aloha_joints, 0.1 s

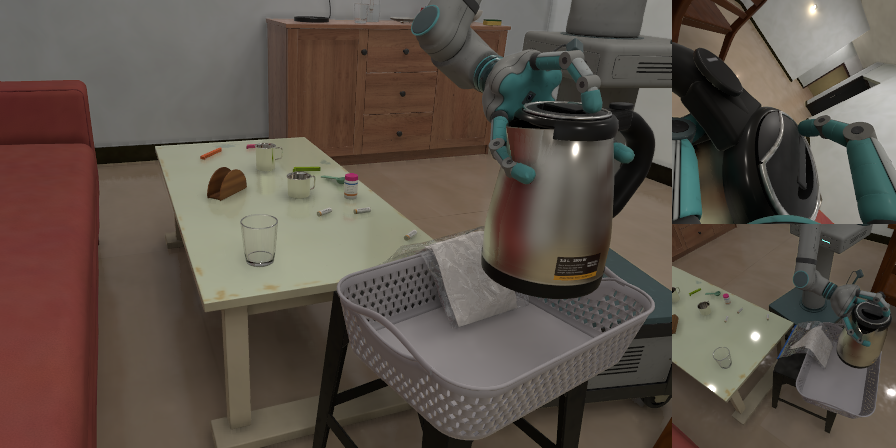R joints -32 45 21 80 101 70 -81, 403 559 832, -20 96 -19, 87 26 42, 125, tips 0 -93 179, 28 16 173, -80 44 179. Camera 838 1184 988, -17 -90 -39, -98 18 3
[-0.556, 0.789, 0.365, 1.389, 1.759, 1.216, -1.410, 0.67, 0.000, -0.093, 0.179, 0.028, 0.016, 0.173, -0.080, 0.044, 0.179]

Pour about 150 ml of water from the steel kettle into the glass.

[-0.557, 0.777, 0.359, 1.396, 1.748, 1.209, -1.389, 0.59, 0.001, -0.071, 0.182, 0.028, 0.016, 0.173, -0.057, 0.022, 0.182]
